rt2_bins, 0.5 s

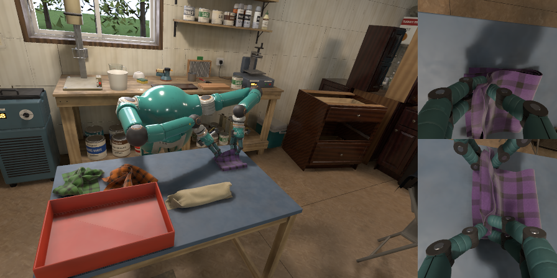R 387 191 41, 17 57 -80, 97 2 22, 0, tips 0 -8 144, 12 8 146, -12 7 146. L 397 309 42, 23 -4 -97, 97 1 23, 0, tips 0 7 144, 12 -9 146, -12 -9 146. Base. Camera 1330 -353 689, -79 40 -46, 40 91 11

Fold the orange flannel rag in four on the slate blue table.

0 123 127 129 125 135 129 209 128 122 128 128 134 128 128 134 128 123 128 128 129 136 129 210 128 134 128 128 122 128 128 123 128 128 128 128
